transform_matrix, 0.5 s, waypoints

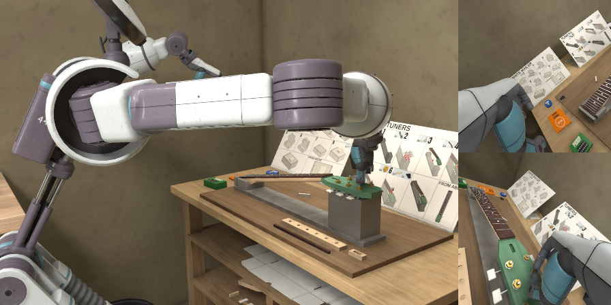R 767 -200 168, -1 0 -100, 66 75 -1, 0, tips 24 43 133, 27 70 135, 9 55 92. L 562 517 351, 0 0 -100, -100 0 0, 42, tips 22 -16 147, 21 -101 148, 9 -55 93. Base. Camera -19 -1274 566, 33 92 -23, 94 -35 -4
right matrix: -0.747 0.665 -0.006 0.767 0.665 0.747 -0.002 -0.200 0.003 -0.005 -1.000 0.168; gripper: 0.000; thumb: 0.024 0.043 0.133; index: 0.027 0.070 0.135; middle: 0.009 0.055 0.092
left matrix: 0.001 -1.000 0.005 0.562 -1.000 -0.001 -0.003 0.517 0.003 -0.005 -1.000 0.351; gripper: 0.042; thumb: 0.022 -0.016 0.147; index: 0.021 -0.101 0.148; middle: 0.009 -0.055 0.093
base: 0.000 0.000 0.000

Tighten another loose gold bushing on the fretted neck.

right matrix: -0.543 0.840 -0.008 0.766 0.840 0.543 0.002 -0.201 0.006 -0.006 -1.000 0.168; thumb: 0.026 0.059 0.125; index: 0.030 0.056 0.127; middle: 0.009 0.055 0.084
left matrix: 0.001 -1.000 0.005 0.562 -1.000 -0.001 -0.003 0.517 0.003 -0.005 -1.000 0.352; gripper: 0.041; thumb: 0.021 -0.017 0.146; middle: 0.009 -0.055 0.092
base: 0.000 0.000 -0.001
